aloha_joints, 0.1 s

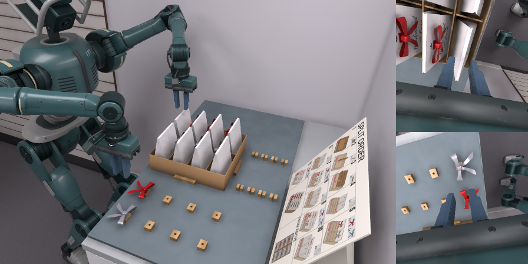R joints 118 38 -119 82 -67 83 -61, 528 -243 188, 0 0 -100, -99 -13 1, 24. L joints 122 36 -117 100 -67 79 -27, 465 166 189, 2 0 -100, -99 -13 -2, 26. Torso joints 338. Base. Camera 1053 -726 778, -42 72 -55, 86 51 1
[2.125, 0.633, -2.042, 1.738, -1.170, 1.384, -0.474, 0.23, 2.063, 0.666, -2.079, 1.432, -1.164, 1.456, -1.061, 0.22, 0.338, 0.000, 0.000, 0.000]

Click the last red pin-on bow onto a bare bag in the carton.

[2.129, 0.635, -2.042, 1.746, -1.171, 1.384, -0.469, 0.23, 2.068, 0.671, -2.079, 1.442, -1.165, 1.455, -1.057, 0.22, 0.338, -0.004, -0.002, 0.010]
